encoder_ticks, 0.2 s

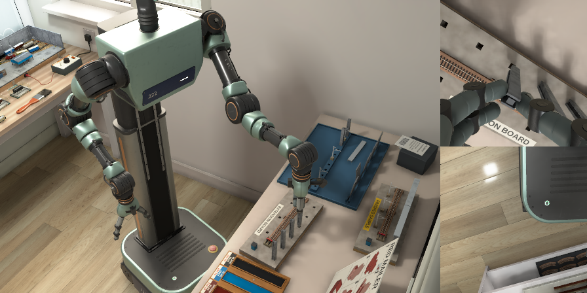R joints -49 1 107 0 -58 -90, 99 -241 670, 0 0 -100, -1 100 0, 126, tips 0 -75 146, 12 74 147, -12 74 147. L joints 46 -14 50 -11 -96 139, 628 114 905, 0 2 -100, 65 -76 -2, 8, tips 0 9 144, 12 -13 145, -12 -19 147. Torso joints 782. Base. Camera 1321 -831 2139, -58 51 -64, 68 73 -4
1491,2055,3261,2052,1390,1021,126,0,-75,146,12,74,147,-12,74,147,2570,1894,2612,1927,952,3634,8,0,9,144,12,-13,145,-12,-19,147,782,0,0,2048

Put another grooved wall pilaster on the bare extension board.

1491,2055,3261,2052,1390,1021,126,0,-75,146,12,74,147,-12,74,147,2573,1892,2602,1920,954,3625,0,0,5,142,12,-5,143,-12,-19,147,782,0,0,2048
